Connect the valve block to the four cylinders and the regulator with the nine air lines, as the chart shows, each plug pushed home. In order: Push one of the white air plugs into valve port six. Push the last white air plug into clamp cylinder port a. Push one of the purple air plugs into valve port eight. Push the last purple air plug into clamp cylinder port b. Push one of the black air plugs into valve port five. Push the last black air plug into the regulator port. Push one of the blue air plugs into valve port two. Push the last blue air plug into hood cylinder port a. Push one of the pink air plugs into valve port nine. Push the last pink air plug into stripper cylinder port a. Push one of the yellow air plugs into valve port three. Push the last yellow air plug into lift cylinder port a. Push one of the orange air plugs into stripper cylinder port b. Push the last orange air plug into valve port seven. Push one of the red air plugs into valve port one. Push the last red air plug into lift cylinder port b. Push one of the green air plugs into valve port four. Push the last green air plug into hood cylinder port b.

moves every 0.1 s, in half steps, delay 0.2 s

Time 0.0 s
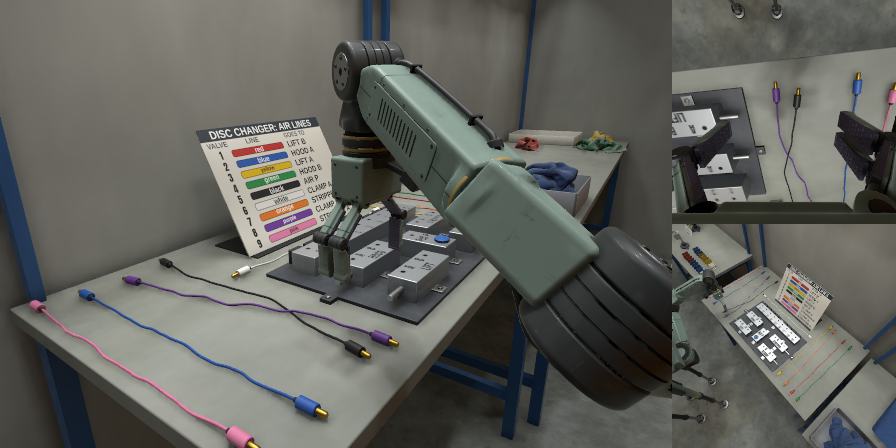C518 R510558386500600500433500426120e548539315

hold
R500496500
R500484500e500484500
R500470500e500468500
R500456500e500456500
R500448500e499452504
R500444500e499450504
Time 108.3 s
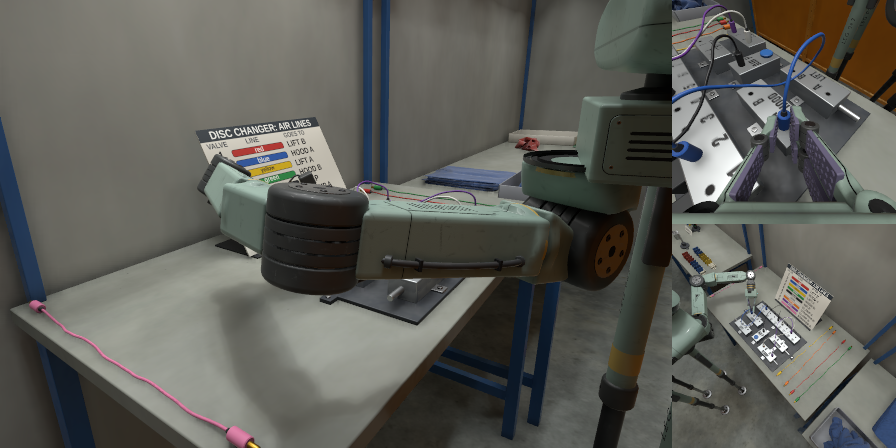C518 R503571437577561517522499403015e496530345

R502518500489500543500e519452496
R502520500492500527500e507488495
R500522500e497514495
Re495516497
hold
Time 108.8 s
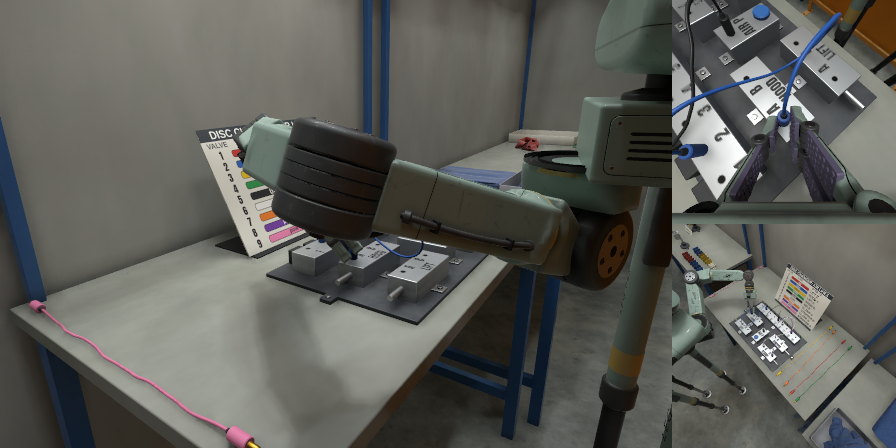C518 R503572437555582512523499403014e499521344

hold
hold
R500512500
R500506500
R500502500
R500500500499502504510
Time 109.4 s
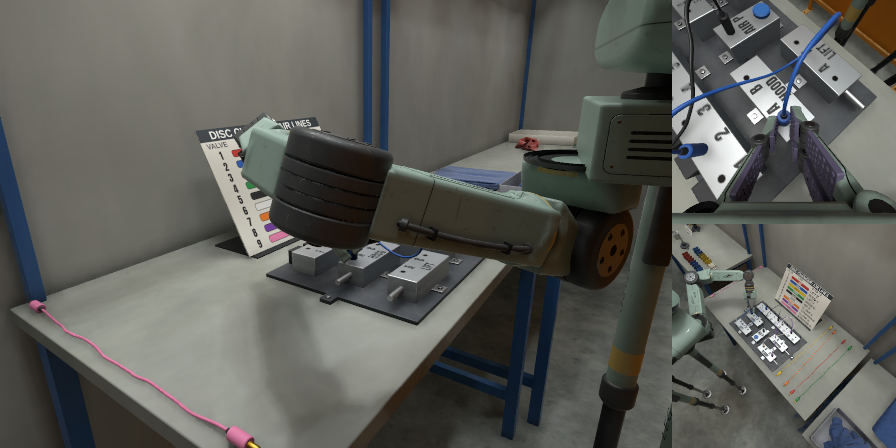C518 R503572437555582512523499403014e499522344

R500500500500500502509
hold
hold
R498496500
R486478497
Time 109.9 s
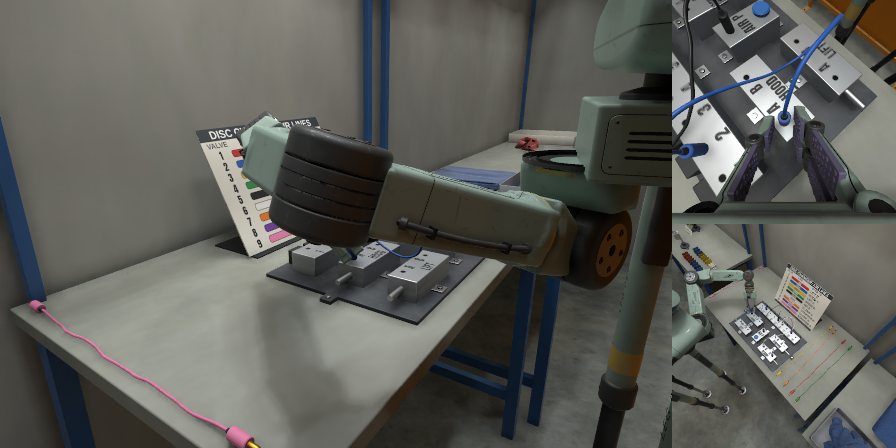C518 R503572437554583512523499403024e499521344

R475458493500498502500
R468436489499488506500e511482494
R464426484496474511500e521478480
R472436480492454519500e533476460
R481456472487440524500e538488447
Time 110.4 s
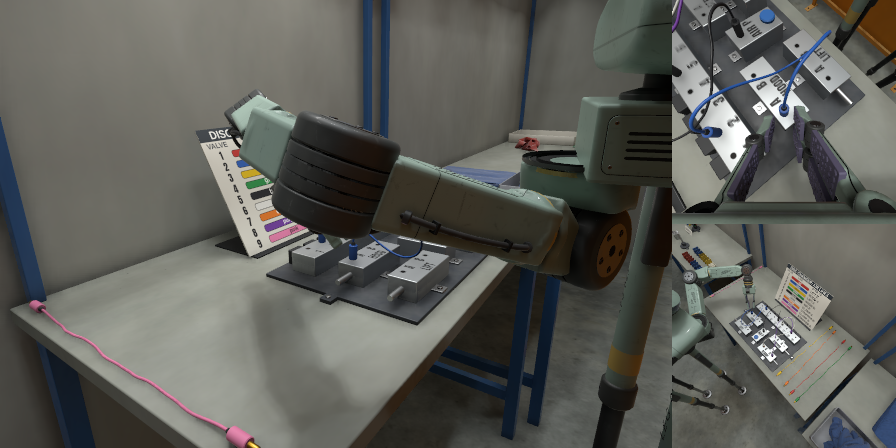C518 R496558434547587517535499406024e501518342

R478476448482430525500e547498434
R468488422479428524500e556500428
R458504399478436518500
R451516385479444512500
R449524383480452508500e550512445
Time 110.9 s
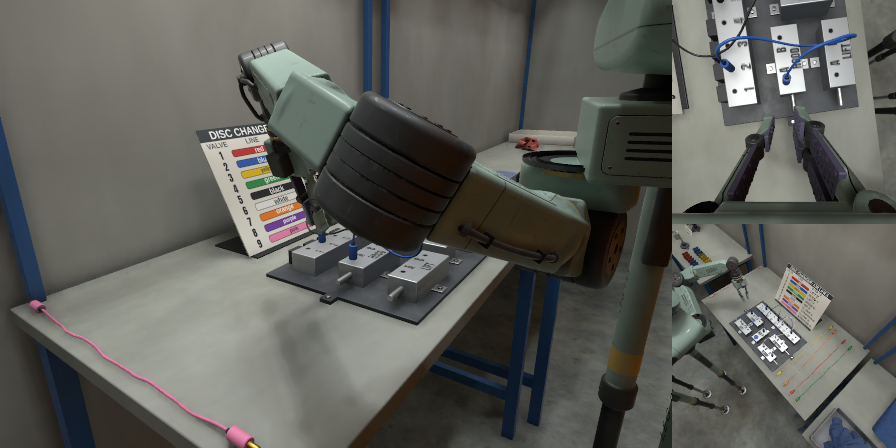C518 R489553418518596521579498439024e515515326

R450524381478454506500e542516454
R451524381477454503500
R450524379477452501500
R448526379477452501500
R450526379478454499500
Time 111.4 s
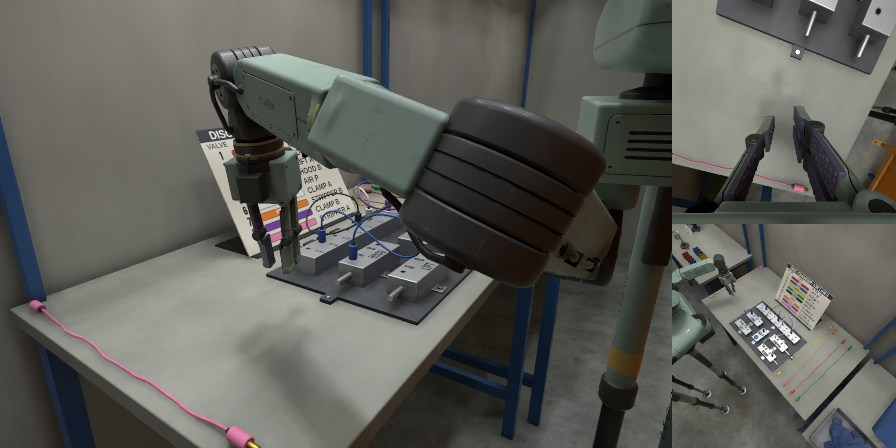C518 R475560385507600507598494484024e528516314

R450524379476454497500
R451524381477454495500
R451524381479454493500e496504501
R453524382478454489500
R466526391472450478500
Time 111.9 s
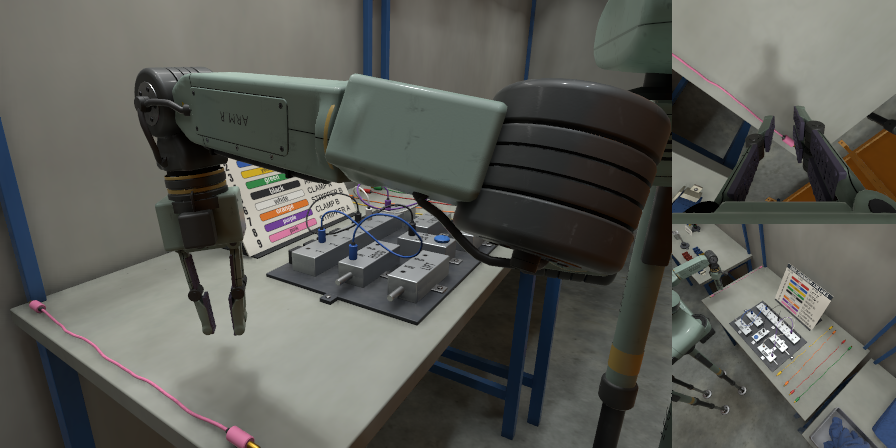C518 R462566353512599492596491527024e532515312

R483526404468446469500
R507522440468450458500
R526518475472460451500e437480564
R533514499479472455500e447454577
R532506505484478462500e459446579
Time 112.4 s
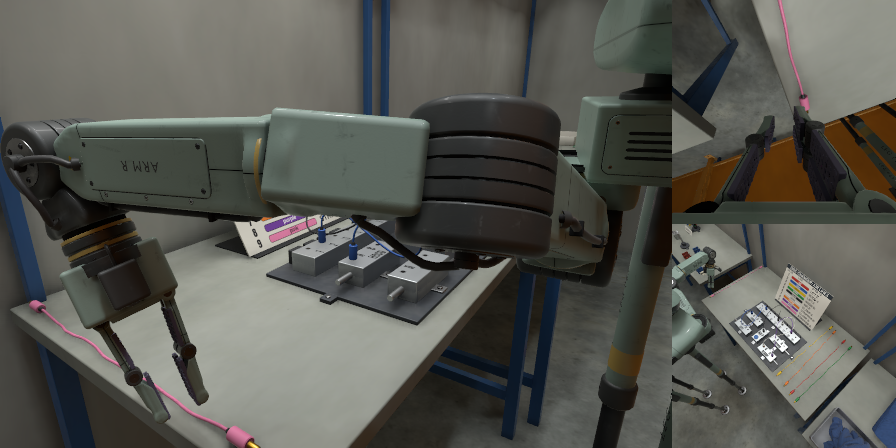C518 R462572336550584480570474567024e519514321

R526502503490484471500e466462564
R516502501494488478500e475474552
R508502502499494487500e485486532
R503500503e493494515
R502500500500500500500e499498504
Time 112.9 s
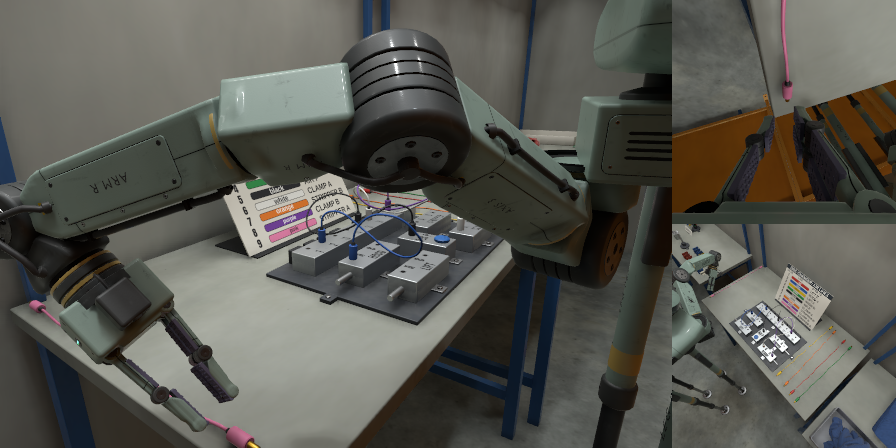C518 R467573337568571482556466576024e512505336

hold
hold
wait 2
R504520509497500495500
R509540516495500493500
R510552519494502491500e483534492
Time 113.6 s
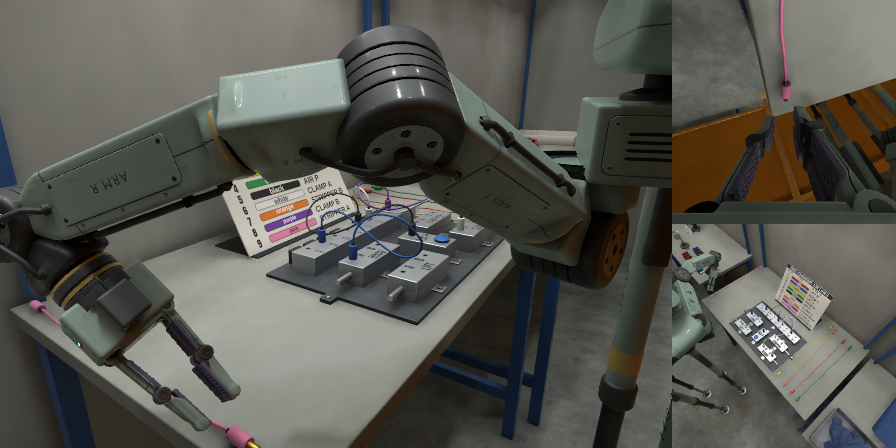C518 R468574337569570482555466576024e511506337

R511546517e488530489
R508534512498500498500e492524490
R505522507e496518491
R503512505e500512492
hold
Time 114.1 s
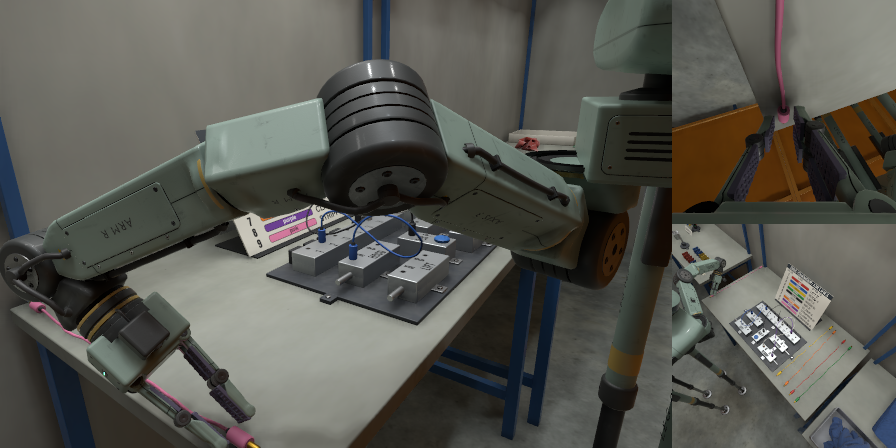C518 R470584341572566479554466577024e508512335

R502506502502500500476
hold
R502506502502500498500
hold
hold
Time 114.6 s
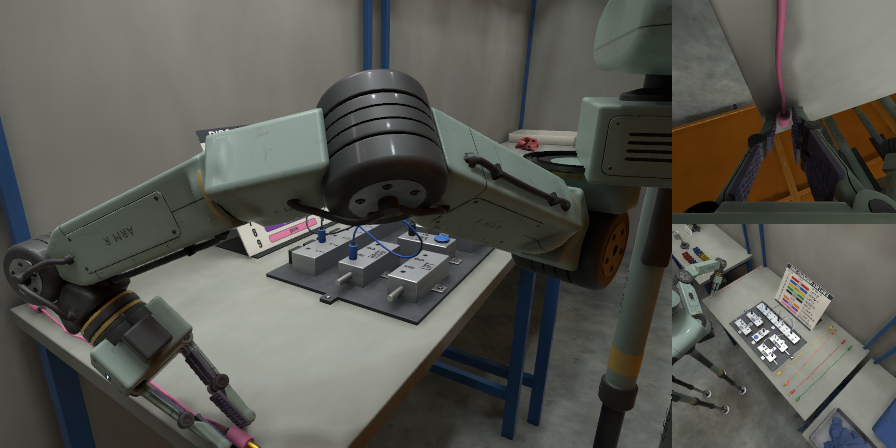C518 R470584341571567479554466577015e508513335

hold
hold
hold
R497484495502500502500
R491464492503498505500
R488450499504494509500e515468505
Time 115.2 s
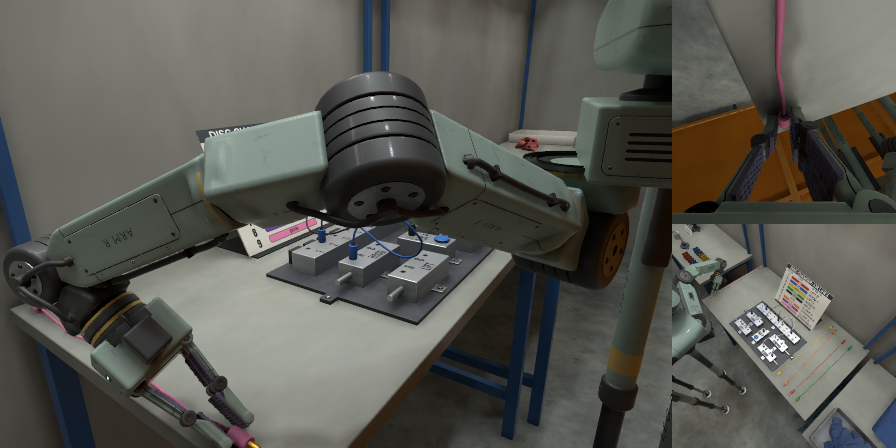C518 R470584341572566479554466577015e509513335

R485452513505494513500e515466507
R482458525503494515500e512478501
R482462535503492515500e511488496
R481464541503492517500e510486500
R479462549502490519500e510486500
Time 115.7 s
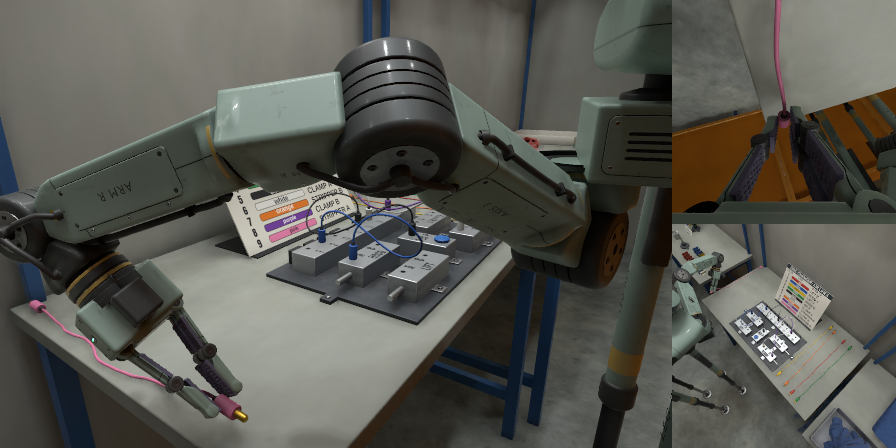C518 R466572345565575485554469578015e512507335

R475456558504490521500e509490498
R472452566505488526500e508496493
R470446573504488528500e507496495
R471442580504488529500e504494499
R474444584504488529500e500500498
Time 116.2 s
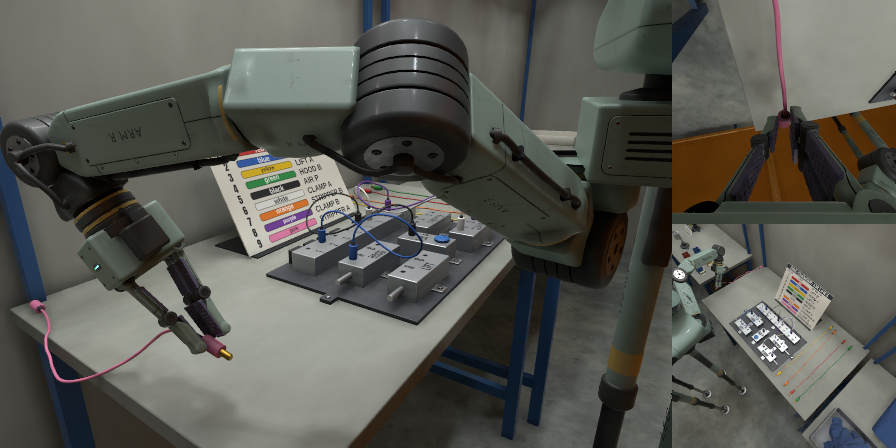C518 R460562359551586492552477582015e514504335

R481444592504488531500e499506496
R493448599504488529500e498506498
R505452603506488530500e500502500
R514460607506488528500e496506501
R523464611507488526500e485514505
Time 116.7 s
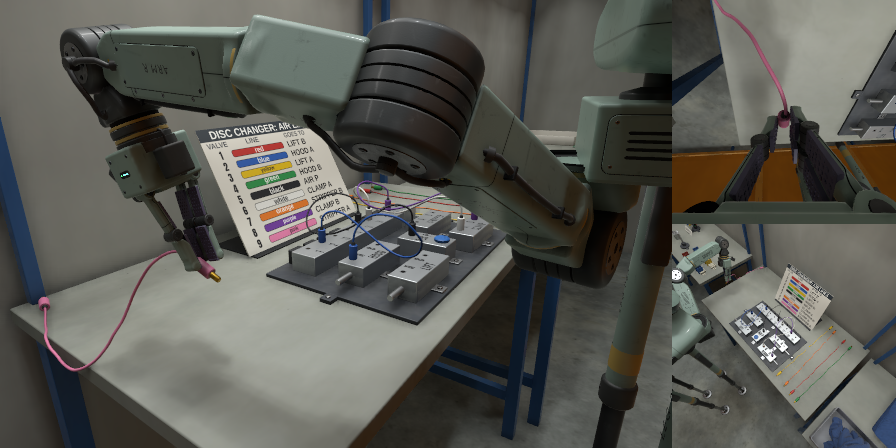C518 R456547382526597498548489587015e514504335

R533468613505490524500e487504514
R540472613506490522500e481504521
R547476614506490522500e478506528
R551480615506490520500e472506535
R557482616506490520500e472500545
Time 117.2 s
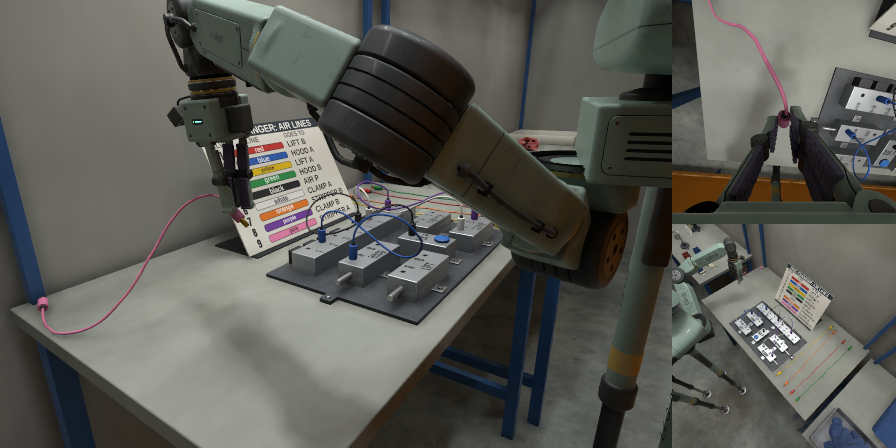C518 R465538414501600505540495591015e510505339

R561484615506490518500e470498555
R564488614505490515500e464506566
R564490612505490515500e468498575
R565492610505492515500e470496584
R567492608505492515500e479488590
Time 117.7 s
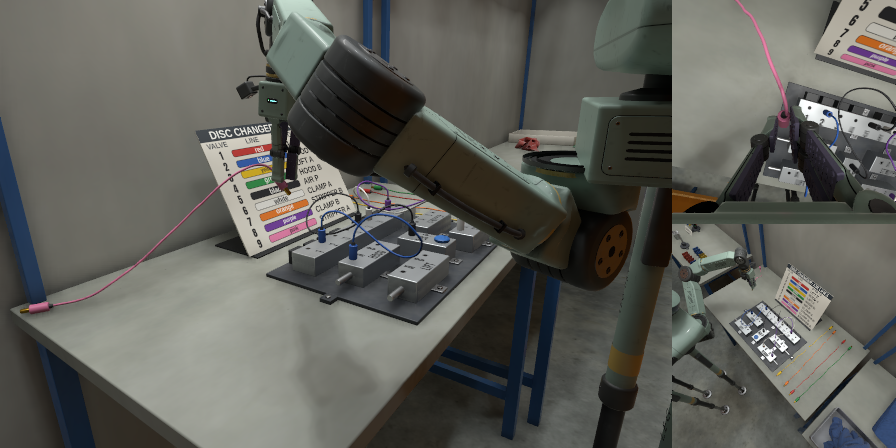C518 R479534441486599508533497594015e502505355

R571492611505490515500e480494604
R569494609505490515500e491488611
R569494611505492515500e495494620
R569492609505492515500e507490622
R571492611505492517500e520488629
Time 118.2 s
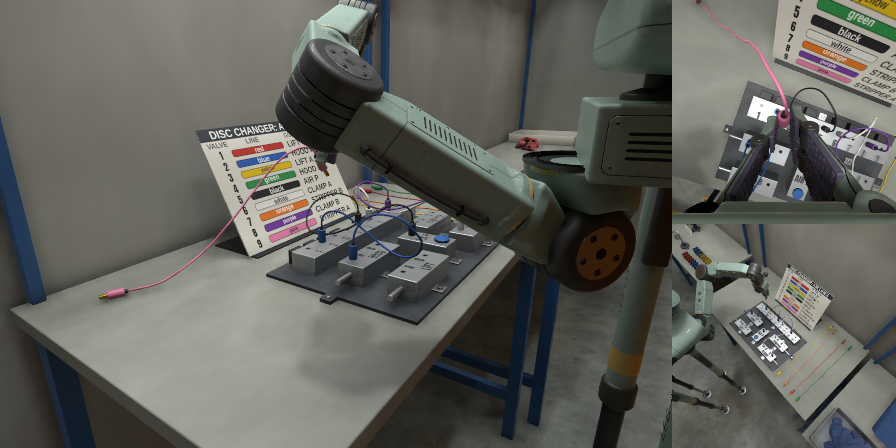C518 R498532472470595510525498597015e498502382

R567492608503492517500e528494629
R569492609503492517500e542492630
R569494611503490515500
R571496611505492517500
R567502606504492519500e574496612
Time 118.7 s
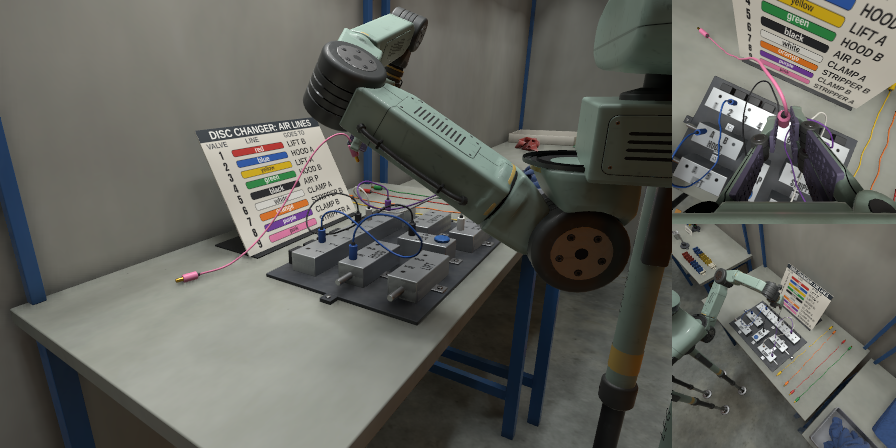C518 R515531498458590509518499598015e508499417

R567514600504492521500e577508608
R566532594504492521500
R560556572503496523500
R546576544504498521500
R527586516502498519500
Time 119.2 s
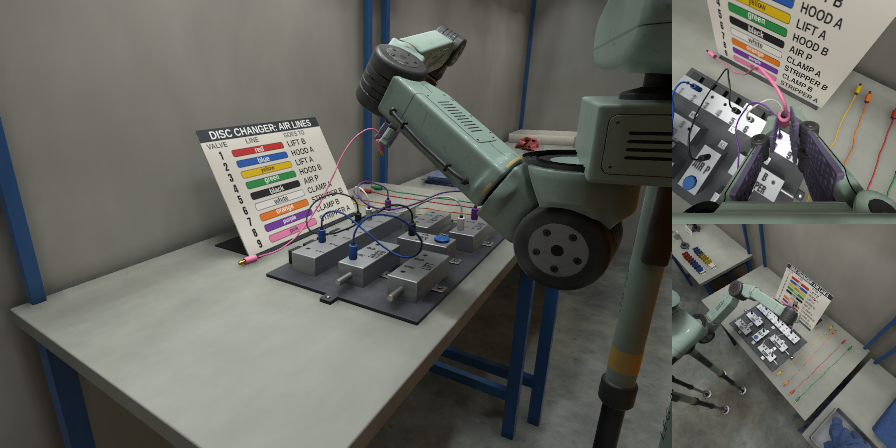C518 R535536526440580506510499600015e528502443

R518586500503500515500
R514576493501500513500
R508558491500500508500
R506542493499500506500
R503528497501500504500
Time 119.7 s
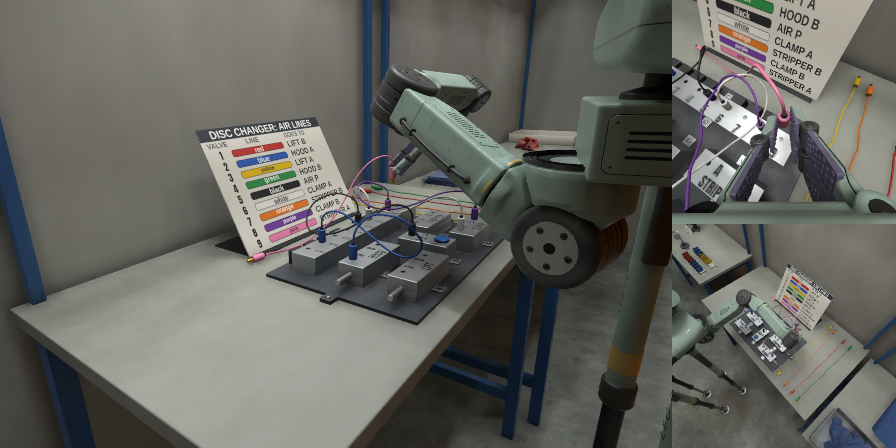C518 R540556527430571508509498600015e530509449

R502514498
hold
hold
hold
hold
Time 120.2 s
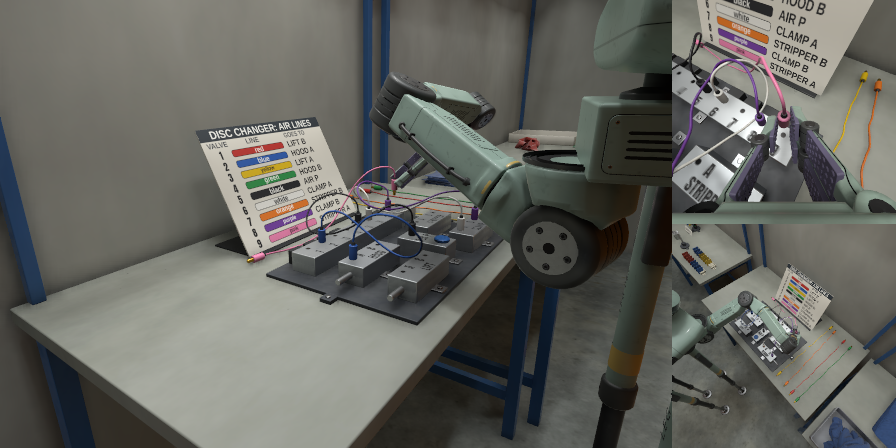C518 R541560526429570508509498600015e529510450

R506510499
R511522498
R508534500
R502536500
R500528500
R502520500
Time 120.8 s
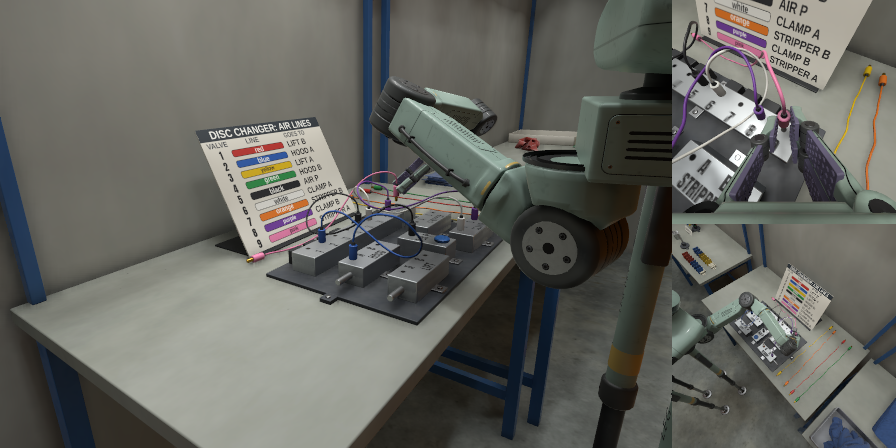C518 R542566526429569508509498600015e529513451

R502518500
R500518500
R500522500
R500522500498500498500
R498520500497500485500
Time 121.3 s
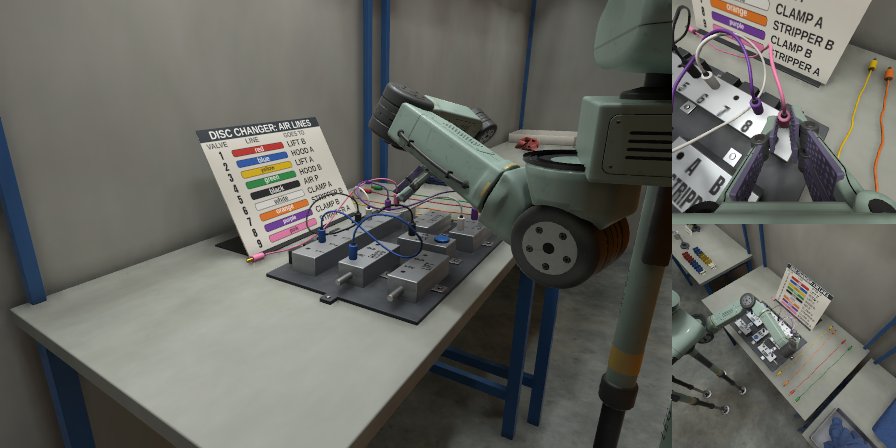C518 R542570526428569508509498600015e529515452

R496520501496500472500
R496516501495500464500
R496516499497502467500
R496520499499502477500
R498524500498500489500
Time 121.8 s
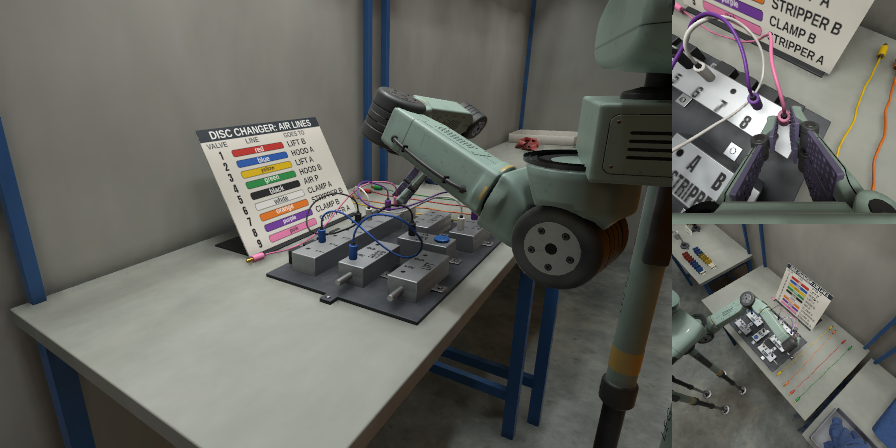C518 R542571526443582508510497599015e524516449

hold
hold
hold
R498510500
R500504500
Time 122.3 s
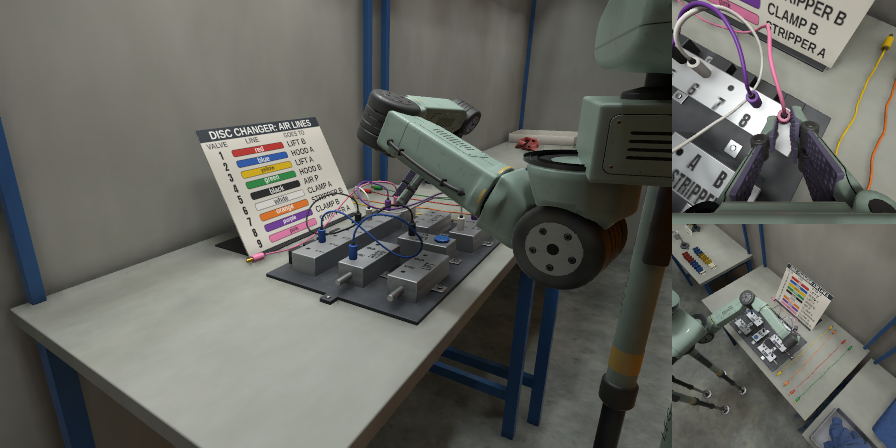C518 R542572526444583507510498600015e523517449

R500500500
R500500500498500498510
R500500500498500498509
hold
R498498500500500500500
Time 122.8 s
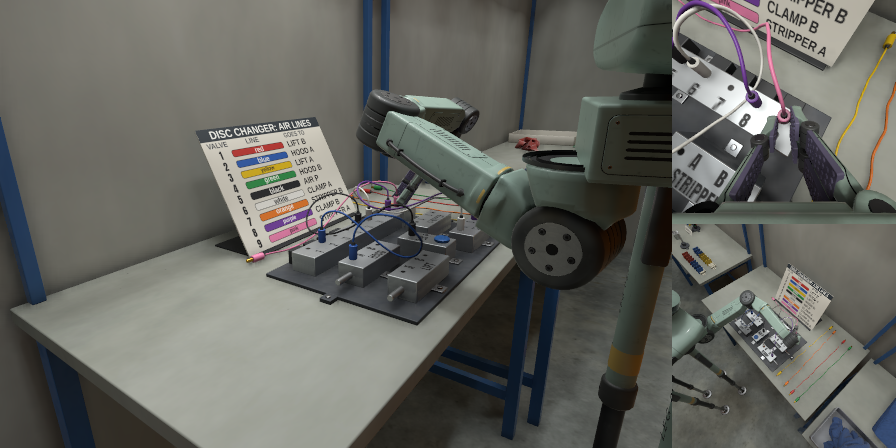C518 R542572526446584506510499600022e523517449

R500496500
R513478499
R524456495500502500500
R521430486500512500500
R509416477500528500500
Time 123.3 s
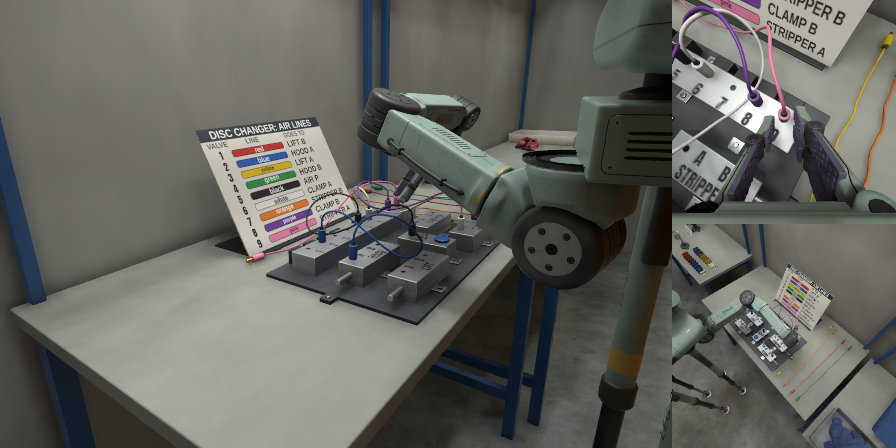C518 R545565526446584507511499599024e524515449

R483416464500546500500
R460424455500560500500e421484408
R443432449500568498500e404516394
R432438445498574498500e403528379
R421446438495574497500e410536373
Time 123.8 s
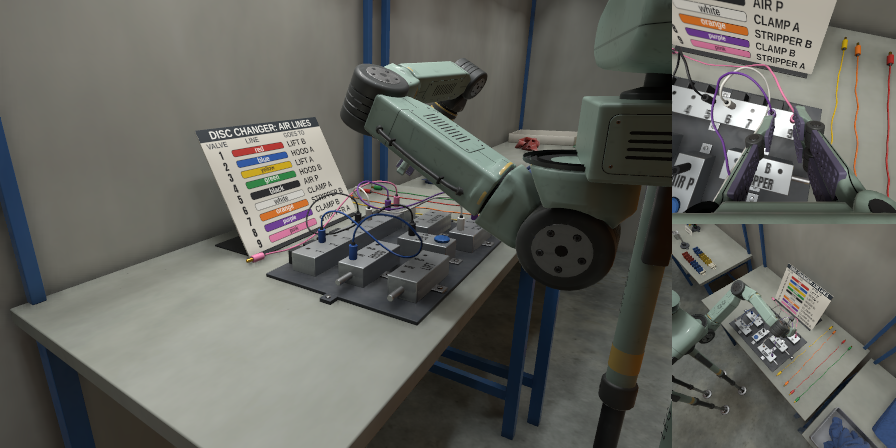C518 R537545515456584532557498582024e510508430

R416456433491572494500e424548378
R409470430485568493500e440548385
R400482424479564492500e456544397
R399492426477558493500e471540422
R394500422475556495500e480534439
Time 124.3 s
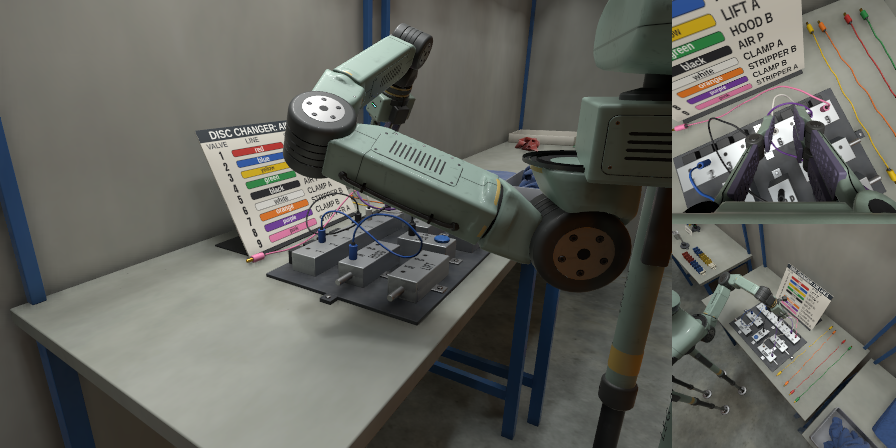C518 R517536499482589542592500540024e492519399

R393506424472552498500e493506447
R392510422469550502500e503480449
R394518422468548506500e506474460
R395524425472548508500e507478467
R393536428472550515500e504490470
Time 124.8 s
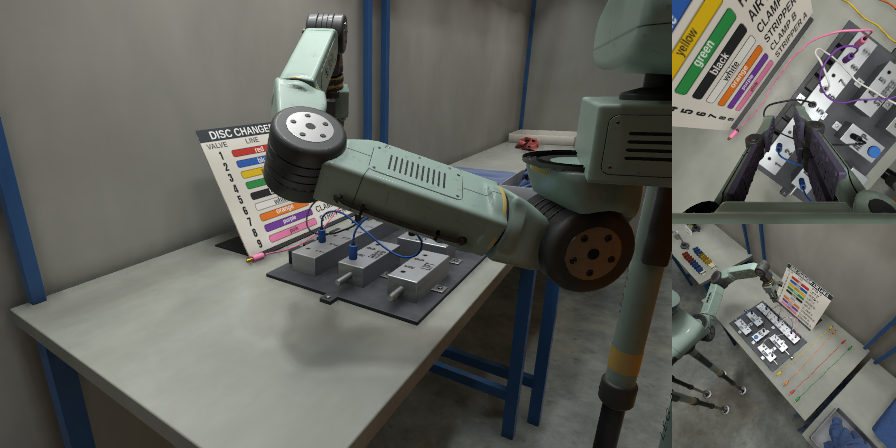C518 R490538479498597523600504493024e490520385

R398550431477552520500
R415570447487550524500e498514453
R428590462495546525500e498520440
R451594479503538525500
R471592494508532520500
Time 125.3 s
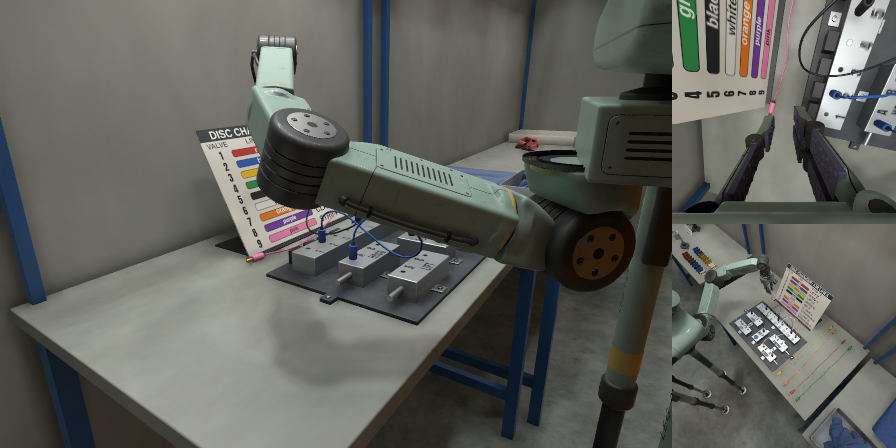C518 R464555463486599510583517447024e490522374

R484578501511524517500
R489560502510518512500
R494542501507512508500
R496528501505508505500
hold
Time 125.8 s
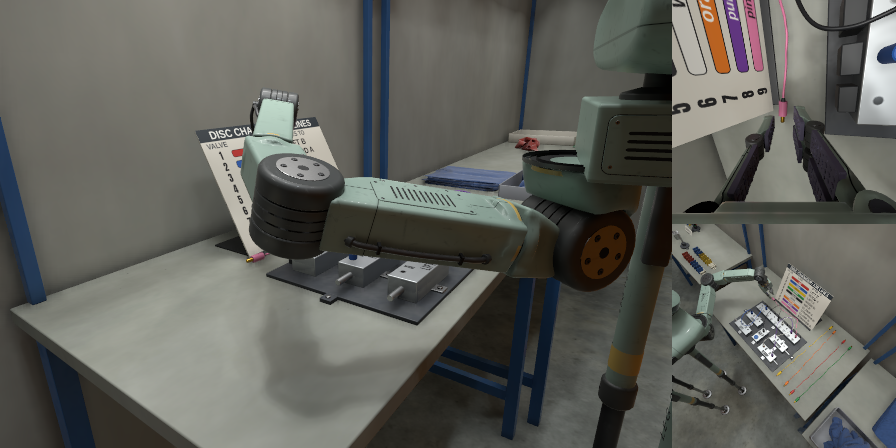C518 R460572463478595521570530435024e489533364

R500504500
hold
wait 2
R493520505
R486540507500502500500
R484550509
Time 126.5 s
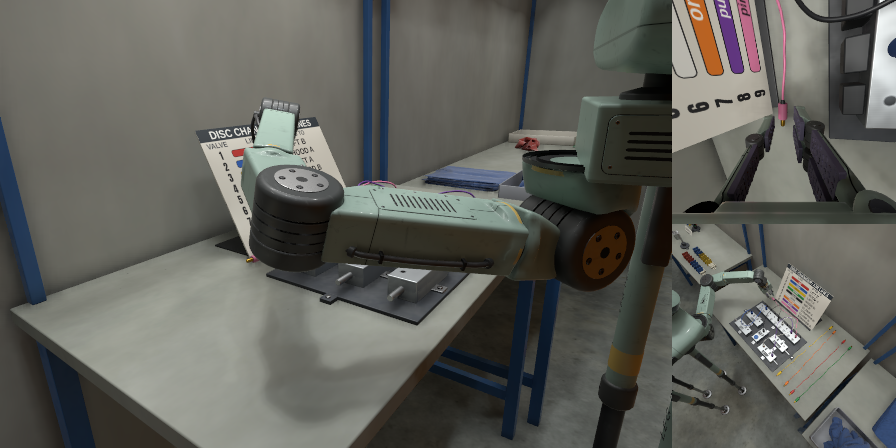C518 R460573463477595522569531434024e488535363

R486546509
R492536509
R495522505500500500500
R498510502
hold
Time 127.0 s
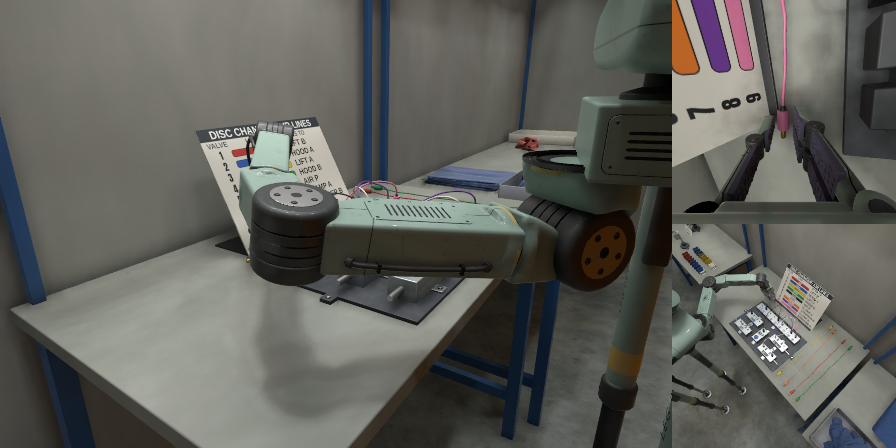C518 R457584465478595522568531434024e487540364

R500502500500500500476
hold
hold
hold
hold
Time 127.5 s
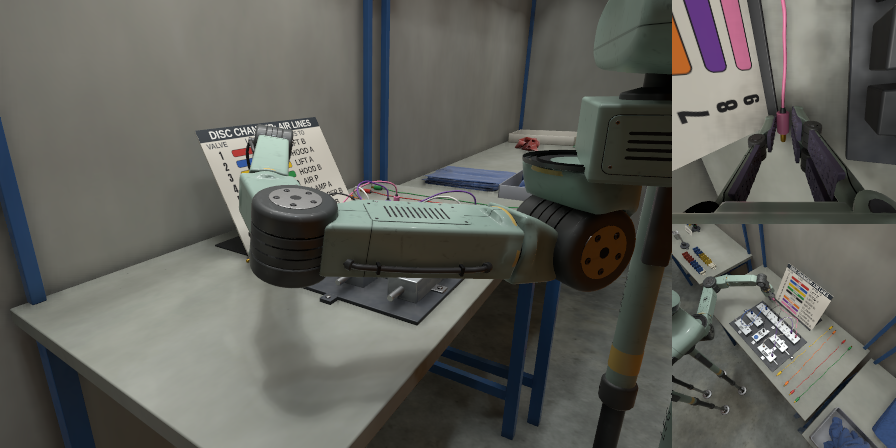C518 R457585465478595522568531434016e487540364

hold
hold
hold
R504484491495502495500
R508472481490504490500
